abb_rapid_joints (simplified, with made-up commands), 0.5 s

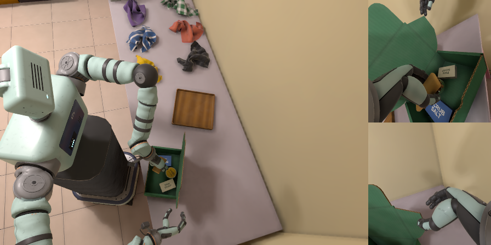R joints 73 86 -97 108 80 10 74, 518 -254 203, 17 85 -50, 98 -20 0, 36, tips 13 15 104, 18 64 105, 3 64 105. L joints 113 19 -118 107 63 -57 134, 417 -56 106, 0 0 -100, -95 33 0, 25, tips 13 -20 104, 18 -57 105, 3 -58 105. Torso joints 321. Base. Camera 456 -299 1180, 5 42 -91, 99 10 10
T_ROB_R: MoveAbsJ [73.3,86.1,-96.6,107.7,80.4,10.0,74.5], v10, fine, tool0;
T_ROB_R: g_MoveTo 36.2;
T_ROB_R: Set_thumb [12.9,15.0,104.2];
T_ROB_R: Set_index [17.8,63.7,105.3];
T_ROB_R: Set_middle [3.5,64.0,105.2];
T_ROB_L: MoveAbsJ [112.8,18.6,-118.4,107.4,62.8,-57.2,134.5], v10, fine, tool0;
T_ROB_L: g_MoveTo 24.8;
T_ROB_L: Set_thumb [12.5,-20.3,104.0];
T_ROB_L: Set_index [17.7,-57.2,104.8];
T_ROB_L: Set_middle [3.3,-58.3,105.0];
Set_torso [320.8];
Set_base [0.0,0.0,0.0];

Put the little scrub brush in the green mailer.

T_ROB_R: MoveAbsJ [73.4,86.0,-96.5,107.6,80.6,9.9,74.4], v10, fine, tool0;
T_ROB_R: g_MoveTo 36.7;
T_ROB_R: Set_thumb [12.9,14.7,104.1];
T_ROB_R: Set_middle [3.4,64.6,105.2];
T_ROB_L: MoveAbsJ [104.1,11.7,-115.5,98.4,61.7,-62.2,134.0], v150, fine, tool0;
T_ROB_L: g_MoveTo 10.2;
T_ROB_L: Set_thumb [14.7,-44.6,95.8];
T_ROB_L: Set_index [16.8,-41.1,99.5];
T_ROB_L: Set_middle [3.7,-50.0,101.5];
Set_base [0.0,-0.1,0.0];
